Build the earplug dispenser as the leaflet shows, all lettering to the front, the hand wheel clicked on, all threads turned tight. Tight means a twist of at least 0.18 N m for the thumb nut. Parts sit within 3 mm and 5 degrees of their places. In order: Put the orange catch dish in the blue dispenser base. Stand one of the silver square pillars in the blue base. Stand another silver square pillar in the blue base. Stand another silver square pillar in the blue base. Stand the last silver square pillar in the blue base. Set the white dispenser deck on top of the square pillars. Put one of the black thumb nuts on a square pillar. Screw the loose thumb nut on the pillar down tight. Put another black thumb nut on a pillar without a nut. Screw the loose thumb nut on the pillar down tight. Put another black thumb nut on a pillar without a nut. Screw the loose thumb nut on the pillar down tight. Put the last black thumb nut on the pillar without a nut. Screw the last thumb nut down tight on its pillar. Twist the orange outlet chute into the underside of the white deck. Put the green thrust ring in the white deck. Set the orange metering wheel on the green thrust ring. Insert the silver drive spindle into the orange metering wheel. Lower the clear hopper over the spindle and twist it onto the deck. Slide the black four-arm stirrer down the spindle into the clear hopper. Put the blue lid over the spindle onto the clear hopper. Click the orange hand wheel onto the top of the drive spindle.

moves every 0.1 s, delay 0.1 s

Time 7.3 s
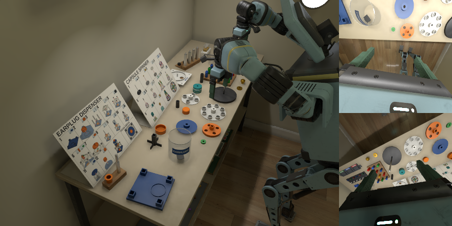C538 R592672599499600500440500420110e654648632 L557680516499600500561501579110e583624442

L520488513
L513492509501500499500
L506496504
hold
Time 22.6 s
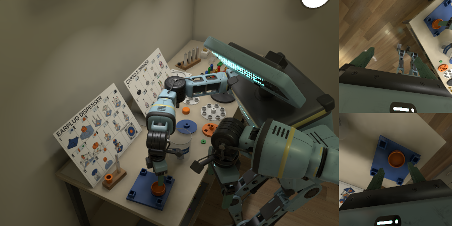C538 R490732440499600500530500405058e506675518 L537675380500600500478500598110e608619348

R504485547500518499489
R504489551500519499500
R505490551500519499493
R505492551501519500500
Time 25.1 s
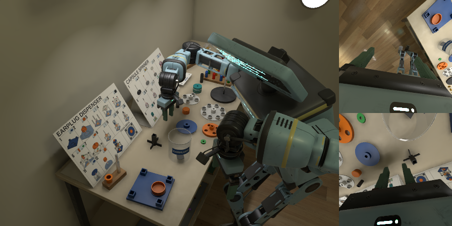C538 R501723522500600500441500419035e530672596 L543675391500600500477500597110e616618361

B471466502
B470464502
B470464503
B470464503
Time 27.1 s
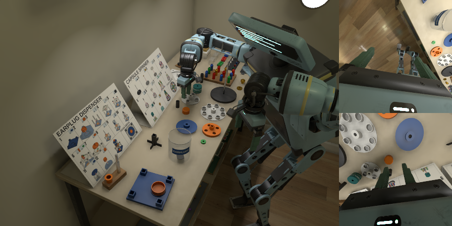C538 R522723565500600500443500418035e549672638 L568675435500600500475500597110e640618404

R501500524500509500500
R502500539500513500500
R503500550500517500500
R503500555500519500500
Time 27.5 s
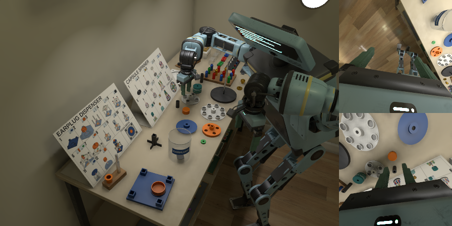C538 R523723577500600499431499428035e559673649 L568675435500600500475500597110e640618404

R503500555500519500500
R503499554501519500500
R503499554501519500500
R503500554500519500500
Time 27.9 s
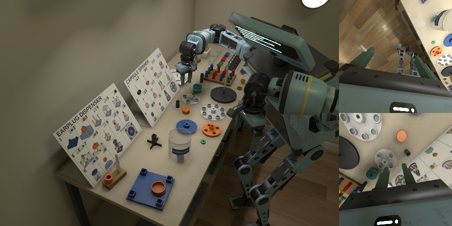C538 R524723598499600499415499447035e572674659 L568675435500600500475500597110e640618404

R502500555500519499500
R502500555501519499500
R503500555501519500500
R503500554501519500500
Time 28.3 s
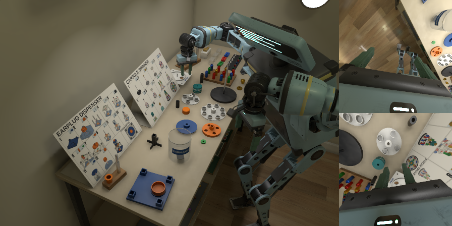C538 R525723625500600500403500477035e591675667 L568675435500600500475500597110e640618404

R503499555500519500500e524503507
R503499554500519500500e521503505
R503500554501519500500e517502504
R502500555501519500500e513502503
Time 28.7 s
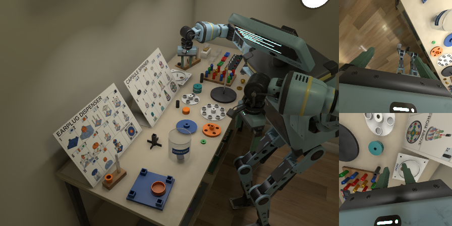C538 R526723646500600499400500502035e599675669 L568676435500600500475500597110e640619404

R502500555501519500500
R503500554501519500500
R503500554501519500500
R503500554500519500500
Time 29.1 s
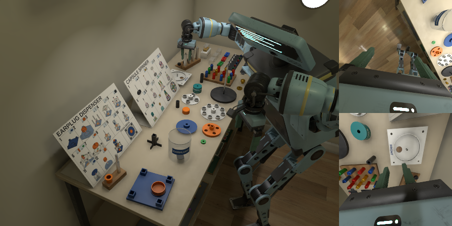C538 R527723672500600500406500534035e603676669 L568675435500600500475500597110e640618404

R502499554500519500500
R502499551501518500500
R501500546501516500500
R501500535501512501500
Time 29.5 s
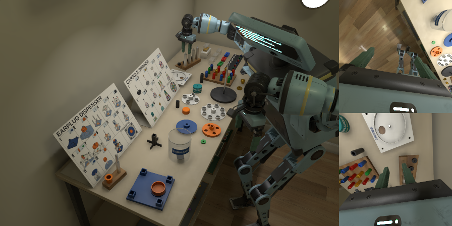C538 R527722693501600499417501556035e600675669 L568675435500600500475500597110e640618404

R500500522501508500500
R500499511501504500500
hold
hold
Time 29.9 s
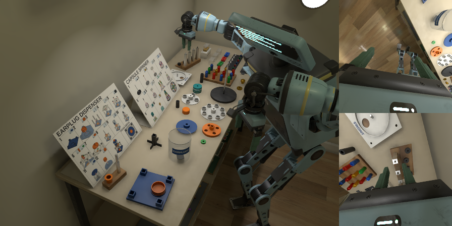C538 R528722703500600499426501567035e595674668 L568675435500600500475500597110e640618404

hold
hold
R498507498
R497513496501500500500
R498518496
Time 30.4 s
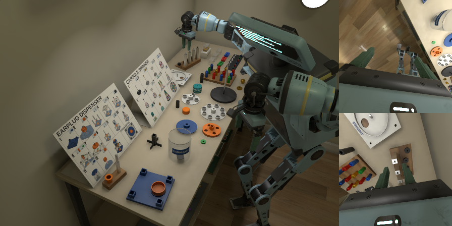C538 R528723703500600500426500567035e596675668 L568675435500600500475500597110e640618404

R499520498
R500521499
R500520500
R500517500
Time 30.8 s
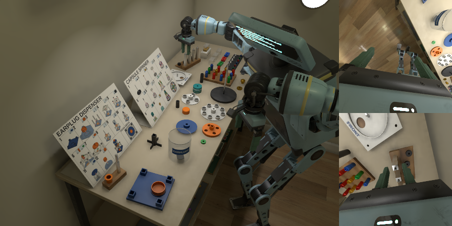C538 R527733702500600500426500567035e596675668 L568675435500600500475500597110e640618404

R500512500
R500506500
hold
hold
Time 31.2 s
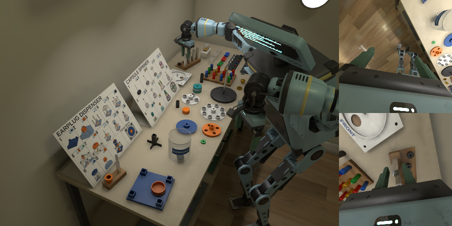C538 R527737702500600500426500567035e596675668 L568675435500600500475500597110e640618404

R500500500500500500472
hold
hold
hold
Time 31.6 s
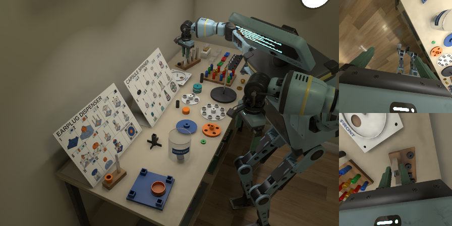C538 R527737702500600500426500567016e596675668 L568675435500600500475500597110e640618404

hold
hold
R500490500e501502501
R500477499e502501501
R499463498e501499501
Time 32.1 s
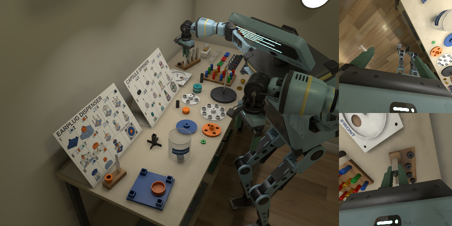C538 R527734702500600500426500567015e596676668 L568676435500600500475500597110e640619404

R499453495e500497500
R499454483500499500500e501498501
R498461469499498500500
R498477457499497499500
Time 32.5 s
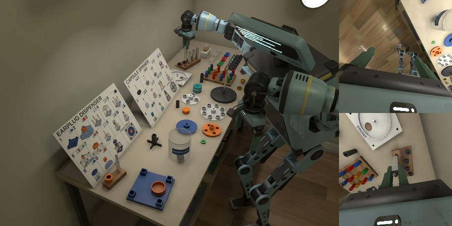C538 R527716697499600500425499566015e598675669 L568675435500600500475500597110e640618404

R497490450500497499500
R497498447500497500500
R497500446499497500500
R498501446499497500500
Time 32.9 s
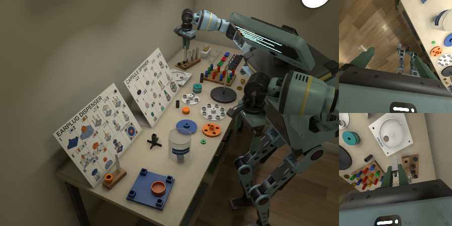C538 R526711676499600501422499563015e601675669 L568675435500600500475500597110e640618404

R498500446499497500500e495502500
R497500446499497500500e491502499
R497500445499497499500e487500498
R497501445499497499500
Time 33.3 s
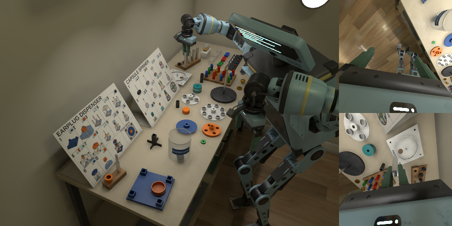C538 R525711653499600501419499559015e597675668 L568675435500600500475500597110e640618404

R497501446499497500500
R497500446499497500500
R498500447499497500500
R498500450500497500500
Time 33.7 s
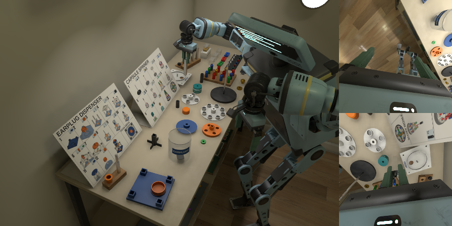C538 R524711630500600500417500555015e588674666 L568675435500600500475500597110e640618404

R498500455500497500500
R498500466
R499499478
R499499490
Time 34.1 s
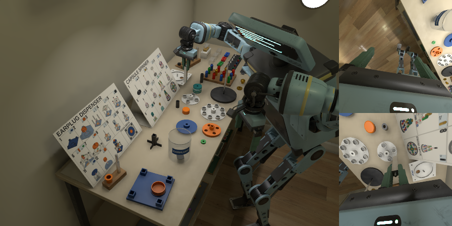C538 R523711612500600500415500553015e579673662 L568675435500600500475500597110e640618404

R500500497500499500500
hold
hold
hold
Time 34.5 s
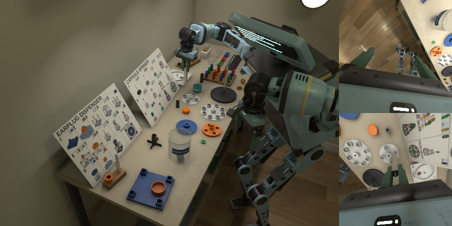C538 R523711611500600500415500552015e579673662 L568675435500600500475500597110e640618404

B502503500
B506507500
B511512500
B515517500
B519522500
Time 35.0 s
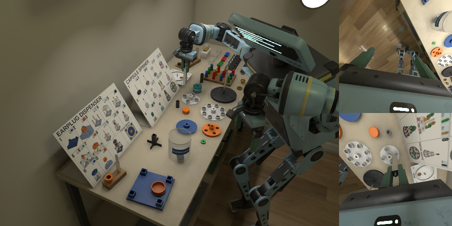C538 R521711607500600500415500552015e576673656 L566675431500600500475500597110e637618399

B522526500
B525529500
B527532500
B529535500
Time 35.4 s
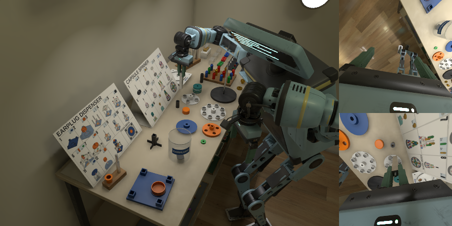C538 R516711595500600500415500552015e571673646 L560675419500600500475500597110e632618388

B530536500
B531537500
B532537500
B532537500
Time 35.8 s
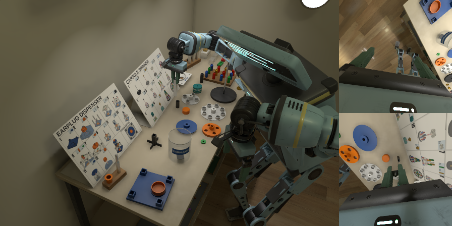C538 R506711574500600500415500552015e560673623 L550675398500600500475500597110e621618365

B530535500
B528533499
B526531499
B523527500
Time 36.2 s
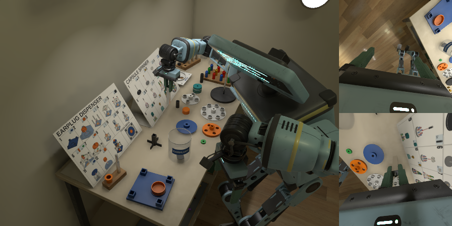C538 R498711558500600500415500552015e553673610 L542676382500600500475500597110e614618352

B520523500
B516519500
B512515500
B508510500
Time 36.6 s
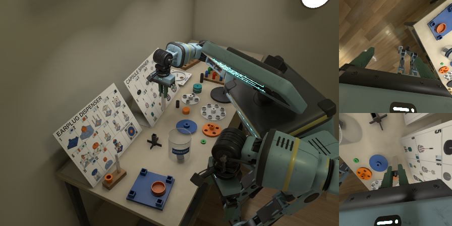C538 R492711545500600500415500552015e547673595 L536676369500600500476500597110e607618338

B504505500
hold
hold
hold
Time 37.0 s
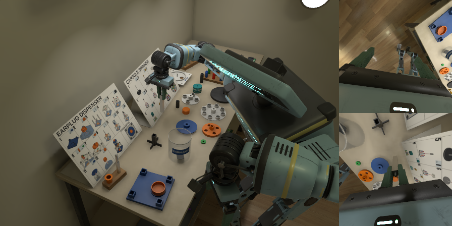C538 R491711543500600500415500552015e546673594 L535675366500600500476500597110e607618336

hold
hold
hold
hold
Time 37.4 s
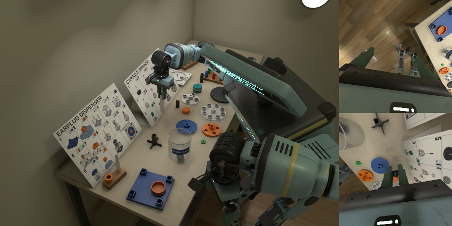C538 R491711543500600500415500552015e546673594 L535675367500600500476500597110e607618336

R500500490
R500500478500499500500
R500500464500498500500
R500500454500497500500
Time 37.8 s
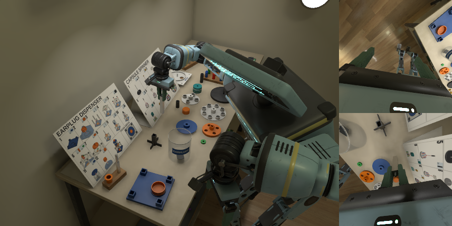C538 R491711539500600500414500552015e543673593 L535675367500600500476500597110e607618336

R500500449500497500500
R500500448500497500500
R500500448499497500500e465494470
R501500448499497500500
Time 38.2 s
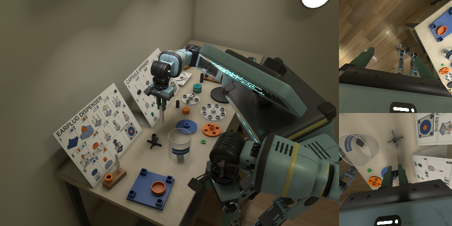C538 R491711515500600501412499547015e525672579 L535675367500600500476500597110e607618336

R500499448500497500500
R500500448500497500500
R500500448500497500500
R500500448499497500500
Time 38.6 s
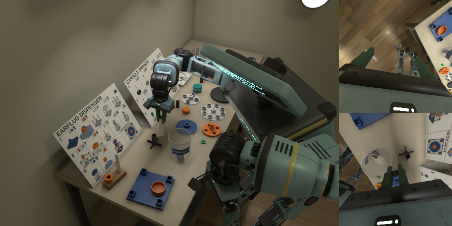C538 R492711492500600501410500544015e511671562 L535675367500600500476500597110e607618336

R500500448499497500500e477495456
R501500449e480495454
R501500449500497501500e483496453
R500500448e486496451
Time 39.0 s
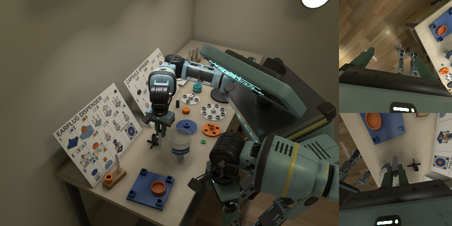C538 R492711470500600500408500540015e502669542 L535675367500600500476500597110e607618336

R500500448500497500500
R500500448499497500500
R500500448499497500500
R500501449500497500500
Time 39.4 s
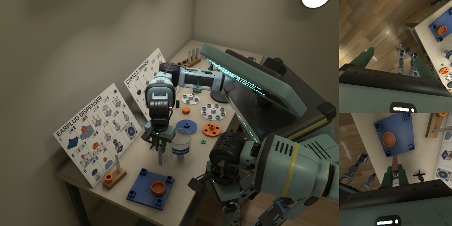C538 R492711450500600500407500536015e499668526 L535675367500600500476500597110e607618336

R500505450500497501500
R500510453499497501500
R500521463
R500530474499499500500
